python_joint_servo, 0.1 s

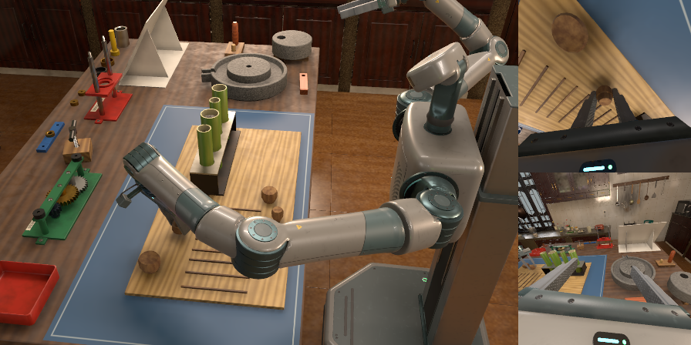R joints 86 131 -38 124 -52 55 12, 310 -539 356, 94 14 -31, 6 -97 -25, 128. L joints 99 33 -88 68 -68 98 94, 690 210 46, -16 -24 -96, 82 -58 1, 38. Torso joints 440. Base. Camera 335 1169 996, 12 -78 -61, -99 -14 0
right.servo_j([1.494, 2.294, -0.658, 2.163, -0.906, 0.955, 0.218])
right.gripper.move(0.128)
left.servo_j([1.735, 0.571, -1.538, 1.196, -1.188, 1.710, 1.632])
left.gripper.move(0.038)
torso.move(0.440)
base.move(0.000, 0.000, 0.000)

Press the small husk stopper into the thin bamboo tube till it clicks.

left.servo_j([1.826, 0.568, -1.619, 1.390, -1.386, 1.678, 1.761])
left.gripper.move(0.028)
